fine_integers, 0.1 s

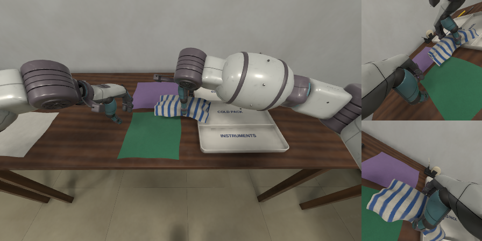R 704 -22 909, 0 1 -100, 99 -17 0, 80, tips 21 5 153, 30 107 154, 6 106 154. L 609 226 933, 9 0 -100, -95 31 -8, 40, tips 21 -28 153, 30 -88 155, 6 -88 155. Base. Head 0 49. Camera 233 1 1322, 66 0 -75, 0 -100 0
70419,-2231,90882,-23948,-20247,-40,8040,2143,546,15308,2984,10655,15449,594,10596,15438,60920,22602,93317,-18078,24813,-754,4002,2138,-2762,15320,2985,-8795,15452,599,-8814,15463,0,0,0,25,8490

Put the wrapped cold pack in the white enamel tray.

70377,-2268,91003,-23939,-20240,-62,6581,2254,2511,15309,2970,9430,15385,600,9826,15356,60877,22562,93362,-18074,24808,-752,4003,2178,-2818,15322,2980,-8773,15449,549,-8792,15458,176,-863,-1,37,8479
